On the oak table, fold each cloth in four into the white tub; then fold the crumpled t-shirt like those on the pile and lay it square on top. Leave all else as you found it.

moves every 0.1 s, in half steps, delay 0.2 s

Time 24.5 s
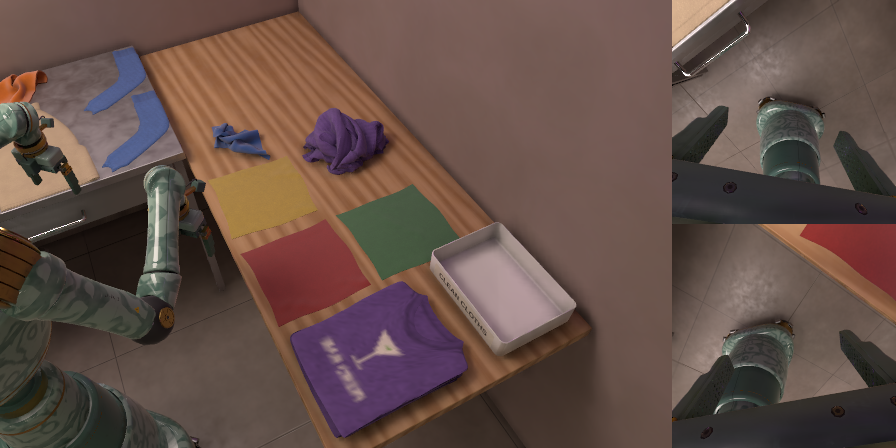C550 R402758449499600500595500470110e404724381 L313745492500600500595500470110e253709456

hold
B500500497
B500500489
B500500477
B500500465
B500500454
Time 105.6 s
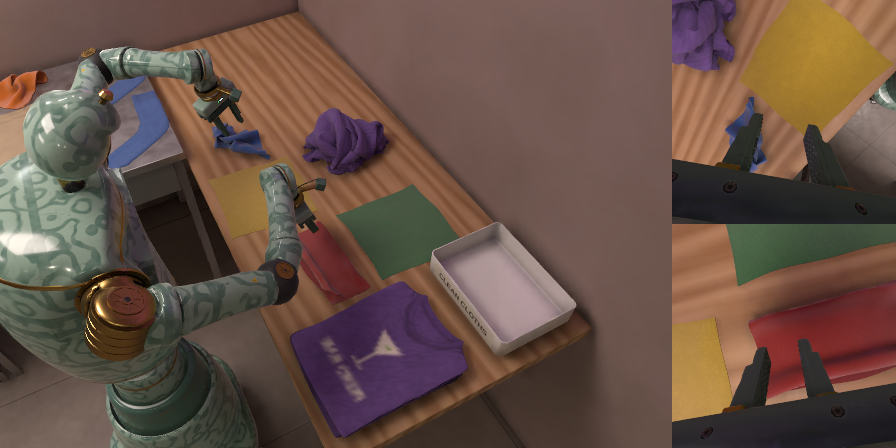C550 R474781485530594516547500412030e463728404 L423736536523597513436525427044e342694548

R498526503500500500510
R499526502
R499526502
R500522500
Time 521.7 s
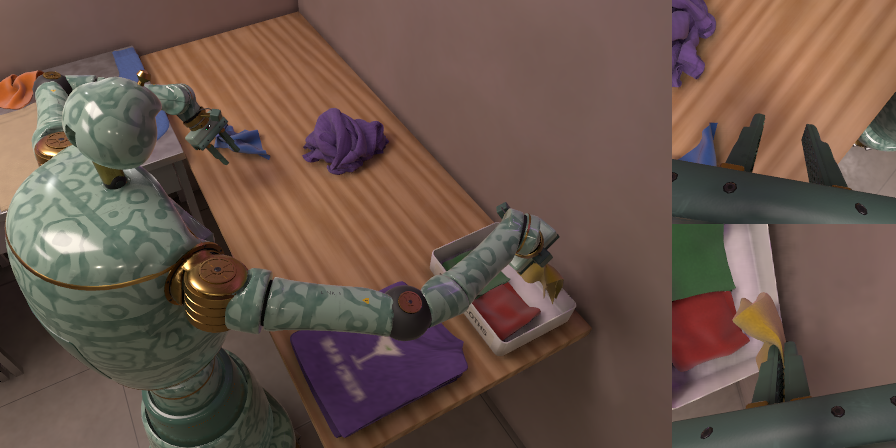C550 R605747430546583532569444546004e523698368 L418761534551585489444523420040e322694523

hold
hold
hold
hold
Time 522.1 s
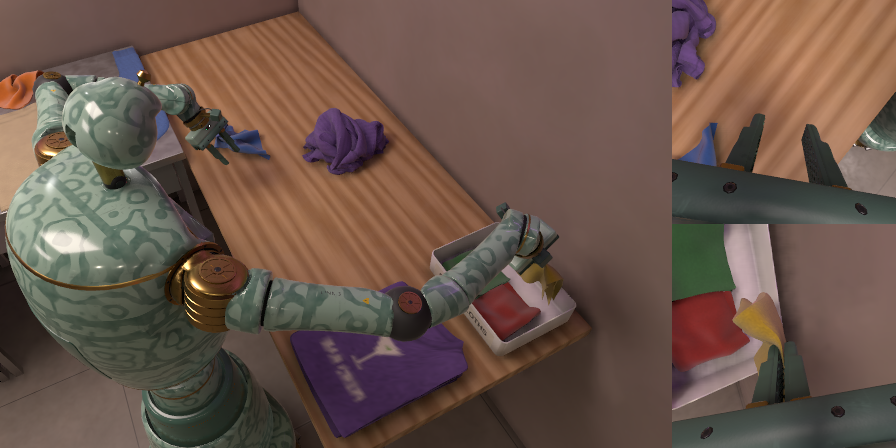C550 R605747430546583532569444546004e523698368 L418761534551585489444523420040e322694523

hold
hold
R505516503501500498500
R510534507502502497500
R511546508501502496500
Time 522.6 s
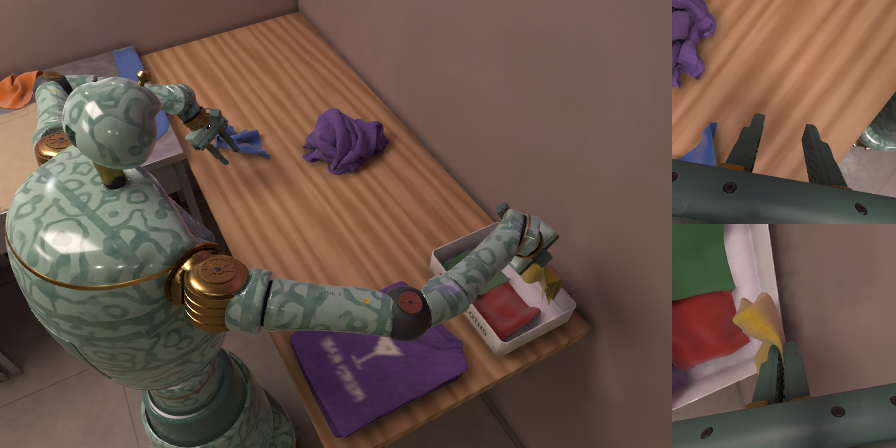C550 R605747430546583532569444546004e523698368 L418761534551585489444523420040e322694523

R511544508501502496500
R510542507502502497500
R508540506503502495500
R500534503
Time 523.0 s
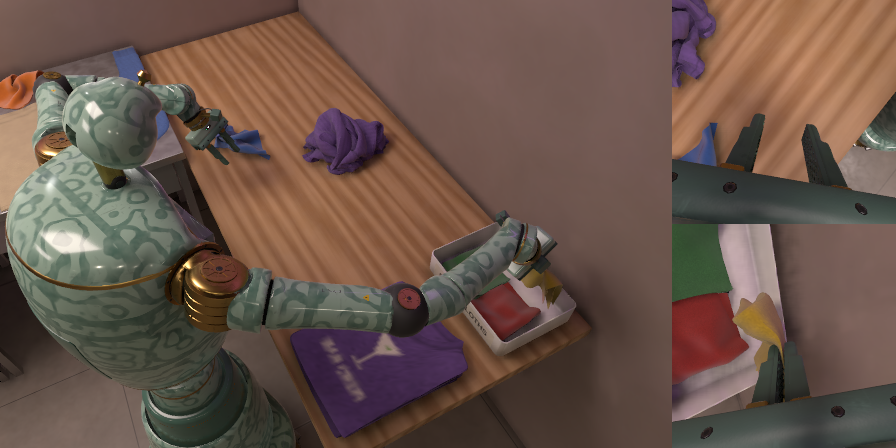C550 R608756432549581532568442545004e523702372 L418761534551585489444523420040e322694523

R492526497502500497500
R487522491
R484522491501500498500
R483520493
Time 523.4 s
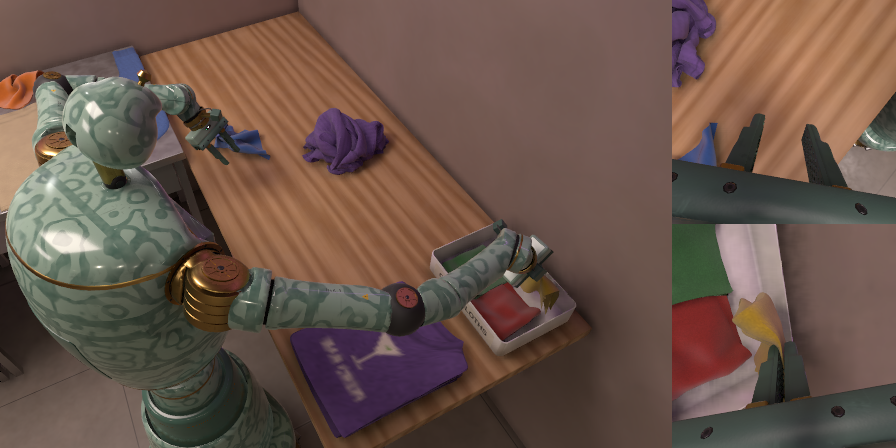C550 R608763433551580533567439543004e522706373 L418761534551585489444523420040e322694523

R482516490
R481514489
R479516488
R478516490
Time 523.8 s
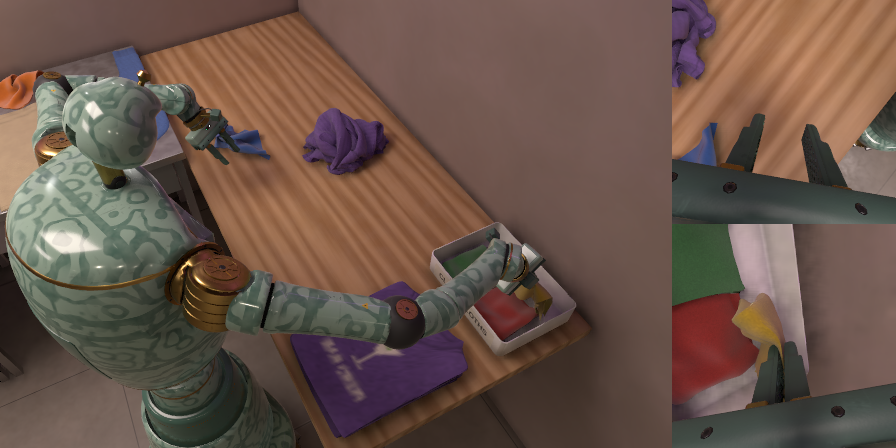C550 R605767431552579533566438543004e521708368 L418761534551585489444523420040e322694523

R478518490
R480518491498498503500e500496486
R480518491497498505500
R481516492497500505500
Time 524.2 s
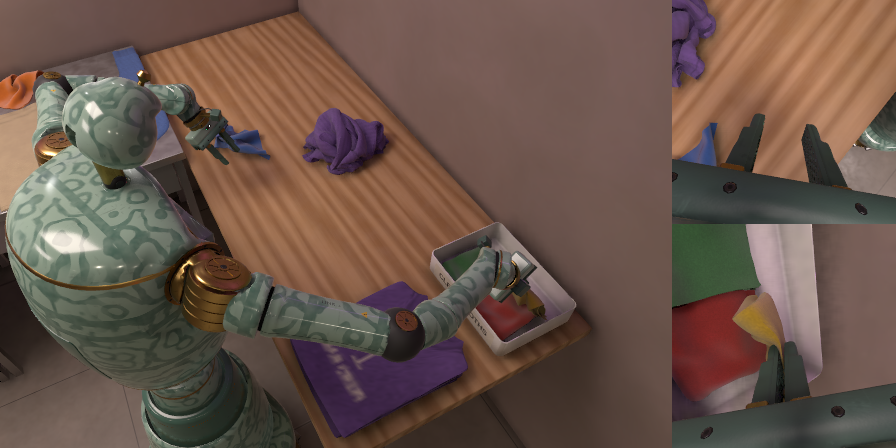C550 R601771429552579533566438543004e521708363 L418761534551585489444523420040e322694523

R480518491497500505500
R481518489495500507500
R481518489497500508500
R481518489496500509500
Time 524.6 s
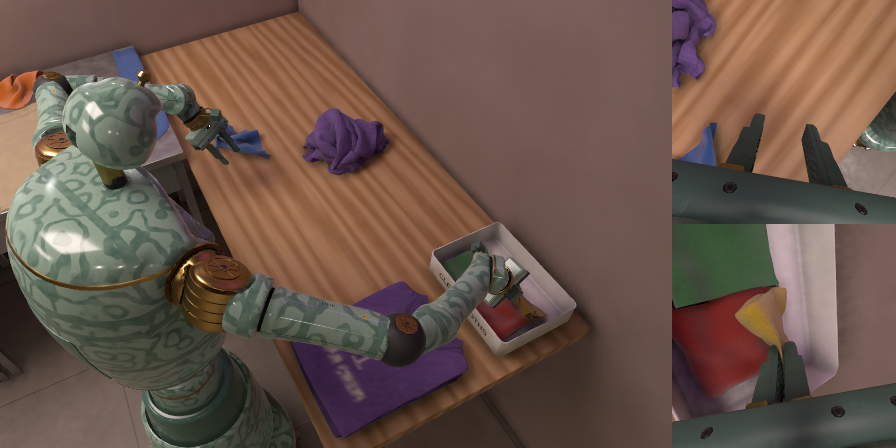C550 R597775427549581532568441544004e520708361 L418761534551585489444523420040e322694523

R481518489494500508500
R481518492493500510500
R483516493493500510500
R488510496
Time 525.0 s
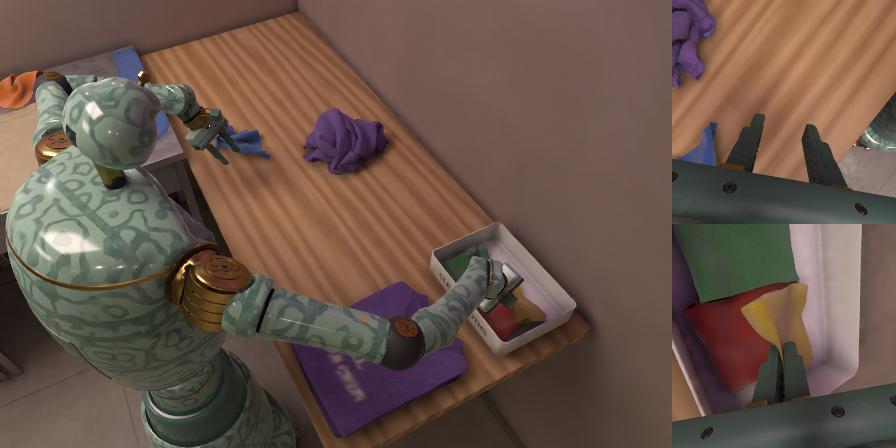C550 R592779424544585529571447546004e520708359 L418761534551585489444523420040e322694523

hold
hold
hold
R497506498497500505500
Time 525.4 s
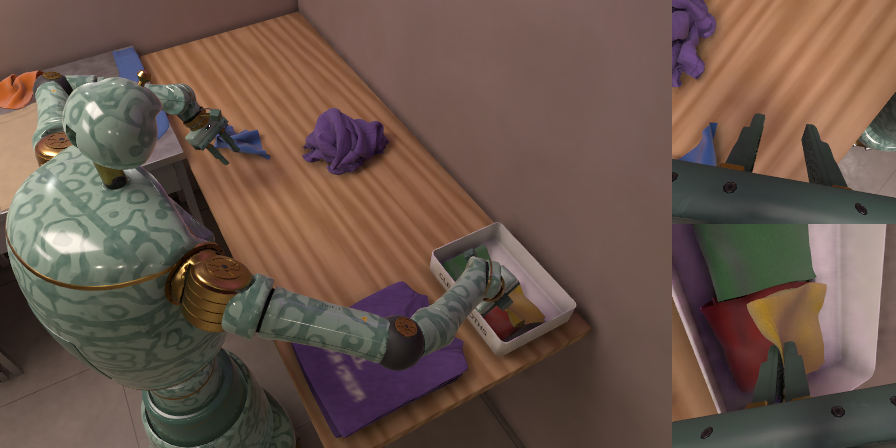C550 R590782423541587527573451547004e520709360 L418761534551585489444523420040e322694523

R492512494494500508500
R489516495493500510500
R489516495493500510500
R494510498497500508500
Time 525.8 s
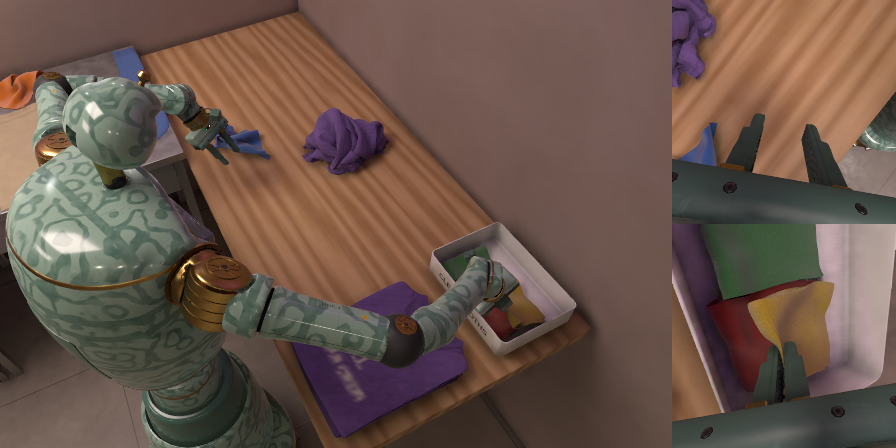C550 R589784423538589524575455549004e520709361 L418761534551585489444523420040e322694523

hold
hold
hold
R497498498498500503518
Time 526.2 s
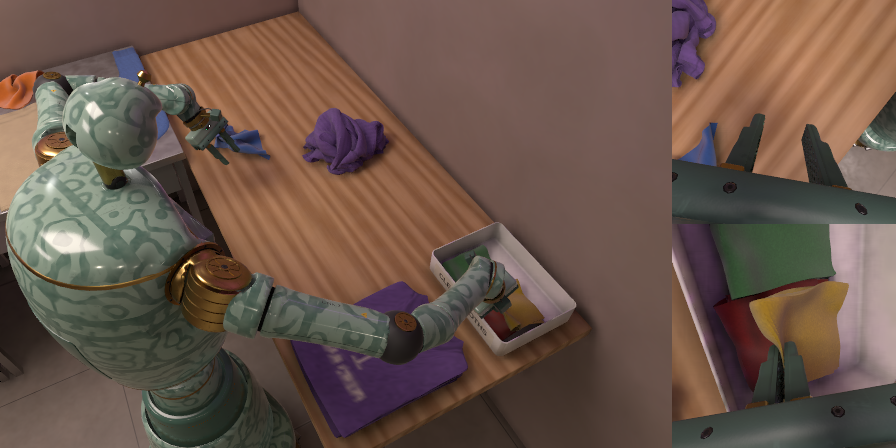C550 R588786422534591523577459550004e520710363 L418761534551585489444523420040e322694523

R495498497495500507536
R492492497494500508500
R489484495495500507500
R490472493
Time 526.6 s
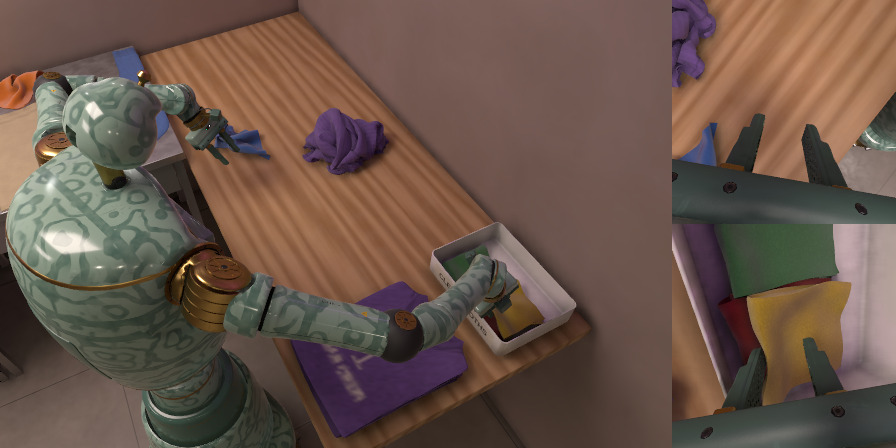C550 R587785422531593521578463550040e520710364 L418761534551585489444523420040e322694523

R493462495
R497456498501500498500
R496456499
R497454498502500497500
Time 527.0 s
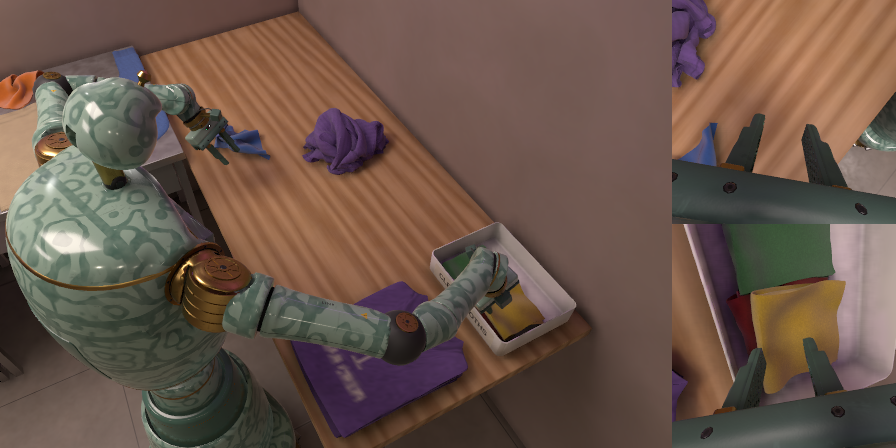C550 R586779421530594519578465551040e521707361 L418761534551585489444523420040e322694523

R497458498
R498474499
hold
R500498500
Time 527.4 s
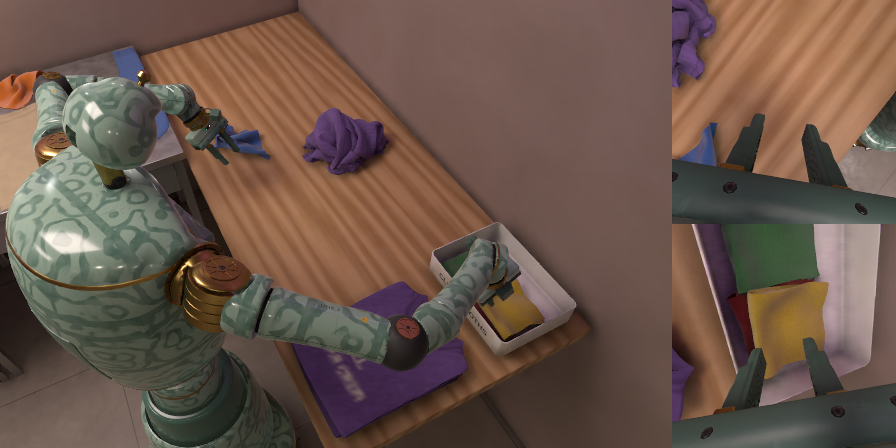C550 R585771421531593520578463551040e521704357 L418761534551585489444523420040e322694523

hold
R496496499
R474484506502498497500
R451472514503498495500
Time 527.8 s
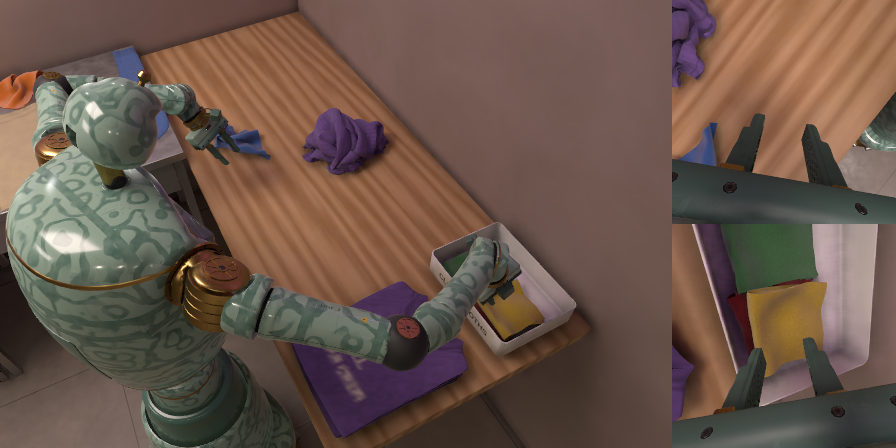C550 R585770421531593520578463551040e521703357 L418761534551585489444523420040e322694523

R437466517503498495500
R434464517503496495500
R436464518503496495500
R433466519505496496500
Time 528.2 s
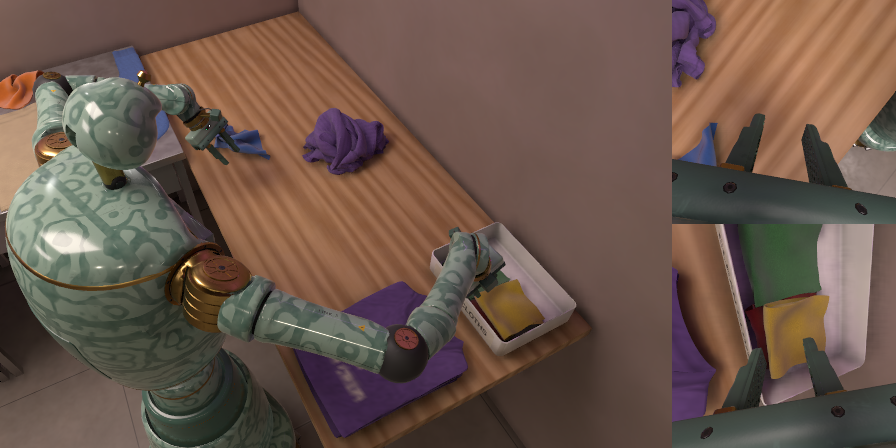C550 R575764424534591523576459551040e520701351 L418761534551585489444523420040e322694523

R421478523508494503500
R410490525509492511500e495488482
R404498528511492515500e496490485
R403498527513490516500
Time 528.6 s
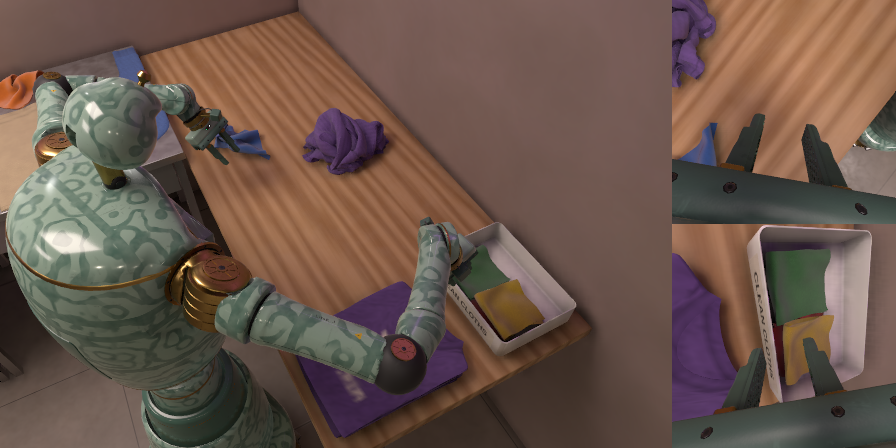C550 R559758428534590528574456552040e519698345 L418761534551585489444523420040e322694523

R403500527513490516500
R400498528513490516500
R400498528513490516500
R400498528513490516500
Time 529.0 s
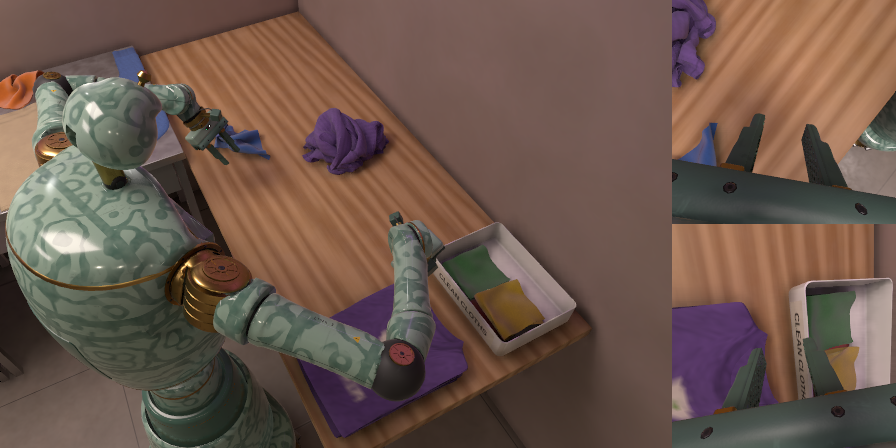C550 R540758434522590538575459552040e518697342 L418761534551585489444523420040e322694523

R400498528513490516500
R401498526511490515500
R403496527512492514500
R403496527514492515500
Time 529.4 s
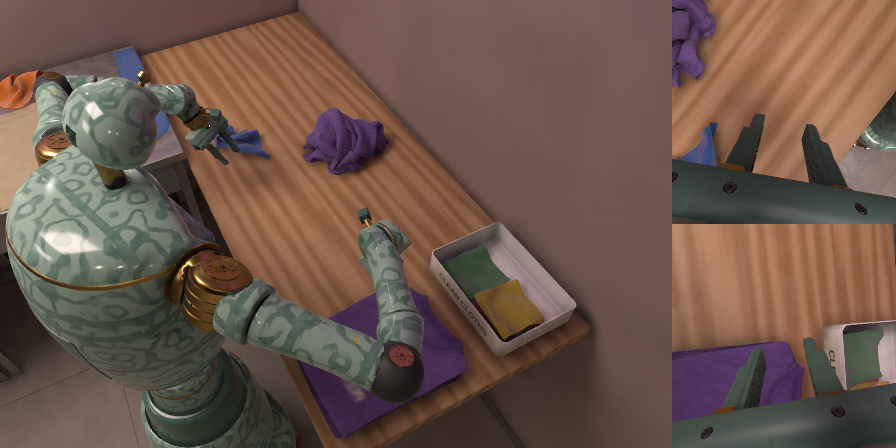C550 R519757439509588547576463554040e517698342 L418761534551585489444523420040e322694523

R401496526513490516500
R408496523511490515500
R441496515508494510500
hold
